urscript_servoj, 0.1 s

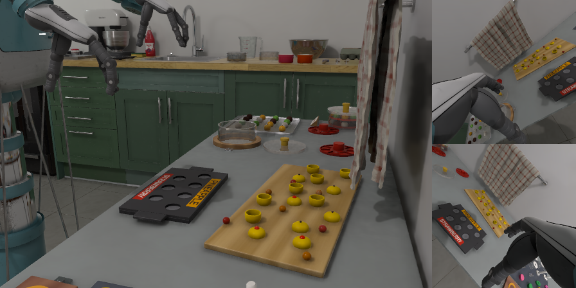R joints 5 21 -5 135 14 -96 18, 393 -249 258, 0 0 -100, 100 0 0, 96, tips 15 -12 123, 21 106 124, 4 106 125. L joints 62 43 -68 133 36 -97 76, 415 146 322, 0 0 -100, -100 0 0, 96, tips 15 12 123, 21 -106 124, 4 -106 125. Torso joints 410. Base. Camera 748 -886 346, -17 95 -27, 98 18 -1
servoj([0.0849, 0.3629, -0.0899, 2.3581, 0.2401, -1.6836, 0.3180]) # right
rq_move(0) # right
set_thumb([0.015, -0.012, 0.123]) # right
set_index([0.021, 0.106, 0.124]) # right
set_middle([0.004, 0.106, 0.125]) # right
servoj([1.0842, 0.7547, -1.1908, 2.3183, 0.6248, -1.6991, 1.3251]) # left
rq_move(0) # left
set_thumb([0.015, 0.012, 0.123]) # left
set_index([0.021, -0.106, 0.124]) # left
set_middle([0.004, -0.106, 0.125]) # left
set_torso([0.410])
set_base([0.000, 0.000, 0.0000])

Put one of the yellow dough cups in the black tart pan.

servoj([0.0887, 0.3625, -0.0905, 2.3518, 0.2407, -1.6826, 0.3166]) # right
servoj([1.0847, 0.7529, -1.1911, 2.3114, 0.6257, -1.6953, 1.3216]) # left
set_base([0.002, 0.000, -0.0030])
